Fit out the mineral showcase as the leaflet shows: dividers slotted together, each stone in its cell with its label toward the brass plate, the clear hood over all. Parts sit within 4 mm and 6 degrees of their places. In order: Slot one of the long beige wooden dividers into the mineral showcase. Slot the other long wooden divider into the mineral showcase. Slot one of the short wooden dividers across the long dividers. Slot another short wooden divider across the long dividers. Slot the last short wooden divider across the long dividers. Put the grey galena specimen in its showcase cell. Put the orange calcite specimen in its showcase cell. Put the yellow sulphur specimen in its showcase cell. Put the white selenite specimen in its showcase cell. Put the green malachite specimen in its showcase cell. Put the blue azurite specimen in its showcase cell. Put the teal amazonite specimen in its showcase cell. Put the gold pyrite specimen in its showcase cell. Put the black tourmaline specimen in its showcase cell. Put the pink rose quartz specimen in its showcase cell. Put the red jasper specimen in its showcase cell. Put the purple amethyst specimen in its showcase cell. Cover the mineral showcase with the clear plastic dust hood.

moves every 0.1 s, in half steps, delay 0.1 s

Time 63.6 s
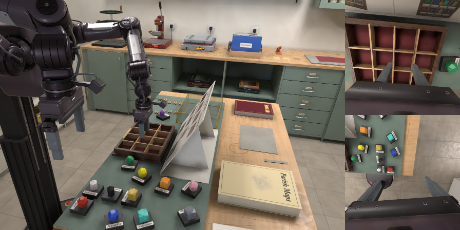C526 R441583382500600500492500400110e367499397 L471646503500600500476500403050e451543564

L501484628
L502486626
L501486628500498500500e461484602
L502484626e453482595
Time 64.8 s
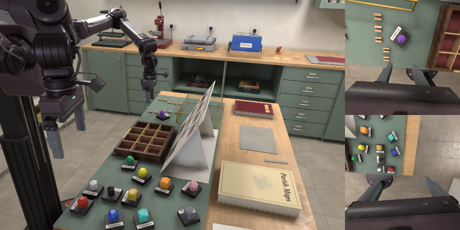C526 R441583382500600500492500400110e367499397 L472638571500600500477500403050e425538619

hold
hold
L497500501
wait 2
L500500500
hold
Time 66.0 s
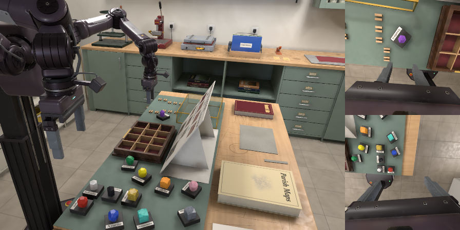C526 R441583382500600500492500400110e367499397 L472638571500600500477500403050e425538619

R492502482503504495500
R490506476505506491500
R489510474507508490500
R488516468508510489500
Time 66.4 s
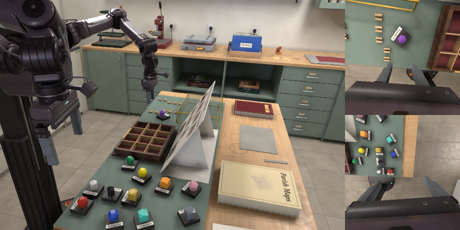C526 R440584377505600503488504401110e363502395 L472638571500600500477500403050e425538619

R487522466509510487500
R488528468509510487500e472548471 L497500501
R490538472512510486500e474556468
R494548474512508486500e479560468
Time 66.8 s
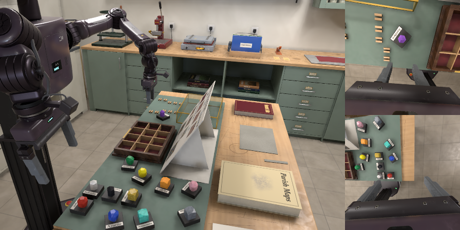C526 R438590370515598510481513403110e357510389 L472638571500600500477500403050e425538619

R500554479514506487500e483566468
R507562490515506485500e489574469
R517568502514504487500e496574473
R526572514513500489500e510578473
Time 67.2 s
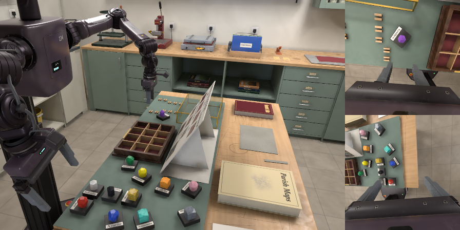C526 R439603366526594521478527406110e352524383 L472638571500600500477500403050e425538619

R536574526513496489500e520580477
R547572539512492491500e534578480
R556566548509488491500e544572483
R565560556506486489500e552564487
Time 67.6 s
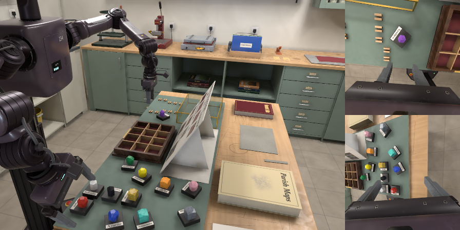C526 R448620372532589532485538409110e356541378 L472638571500600500477500403050e425538619

R570552563502484492500
R573540567499480493500
R573532567495478493500e572538502
R573522562490478493500e577516505
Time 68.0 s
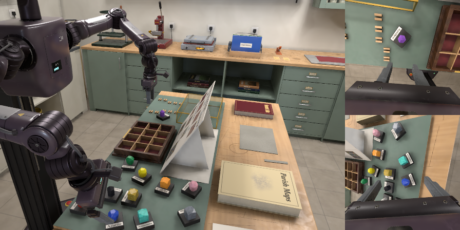C526 R465632386532587538500540408110e368554376 L472638571500600500477500403050e425538619

R573508558489478492500e577504510
R569502553486478492500e574500515
R565494544483480493500e573494517
R560488537481480492500e570486518
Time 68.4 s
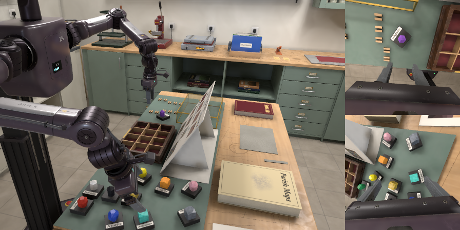C526 R481634398530589535519530407110e384556378 L472638571500600500477500403050e424538619

R554482530480482491500e561480517
R549480522480484491500e554476518
R544476515481486494500e551474523
R537474511482488495500e544476519
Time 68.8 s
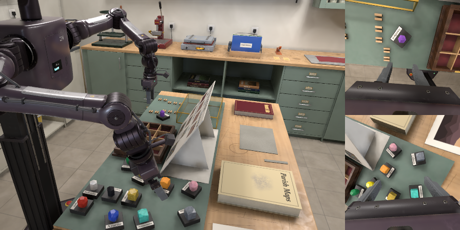C526 R494631404531591526533515407110e397552382 L472638571500600500477500403050e424538619

R531478506483490493500e534480521
R524480502487494495500e525480513
R517482502490496497500e524482515
R511488501493496496500
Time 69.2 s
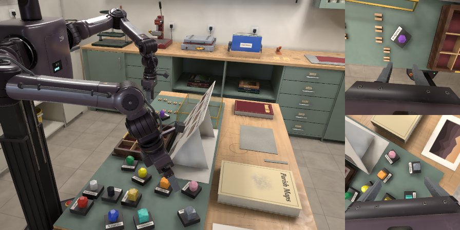C526 R501626405533593517539503408110e403547386 L472638571500600500477500403050e424538619

R504492502
hold
hold
hold
hold
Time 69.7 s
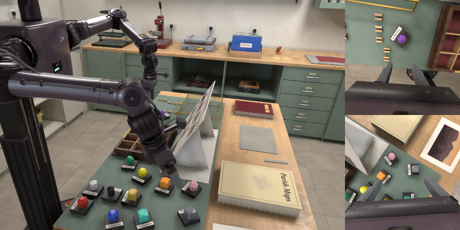C526 R502625405534593516541500409110e404545387 L472638571500600500477500403050e424539620

hold
R495498502
hold
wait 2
R506510494499500502460
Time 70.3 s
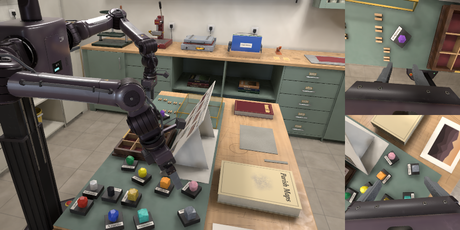C526 R502625405534593516541500409110e404545386 L472638571500600500477500403050e424539620

R515528485499500502460
R527550476498500499460
R535564469498500499460
R535562469500500500460
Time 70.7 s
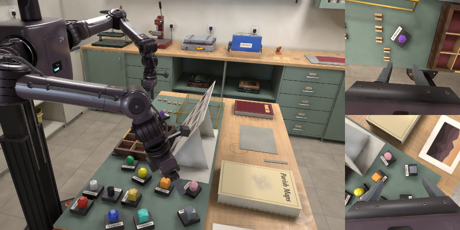C526 R505631402534593515541500409092e408548389 L472638571500600500477500403050e424539619

R529550475501500498473
R518534483
R507520490
R503508495498500499500
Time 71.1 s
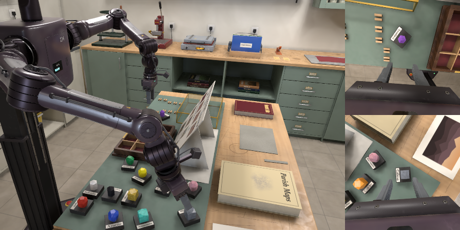C526 R512643396534593516541500409051e417554395 L473638571500600500477500403050e424539620

hold
hold
hold
R496504500500502500500
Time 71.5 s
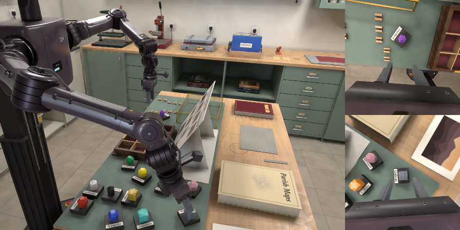C526 R513645395534593515541500409051e418555396 L472638571500600500477500403050e424539620

R498514499
R504524502
R508532507
R511532508
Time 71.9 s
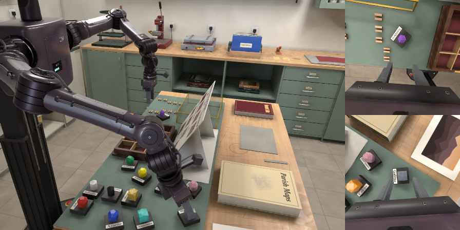C526 R514648395534593515540500408051e419557398 L472638571500600500477500403050e424539620

R510530507
R504520505
R501508503501502498500
R497502501
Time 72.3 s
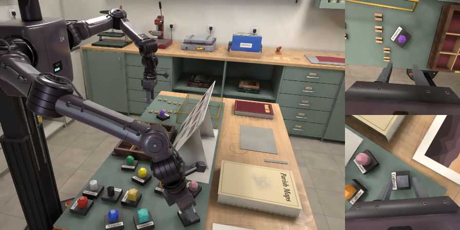C526 R516655397534593515540500409051e423561402 L473638571500600500477500403050e424539620

hold
hold
R497498501500500500460
R496498503500500500460
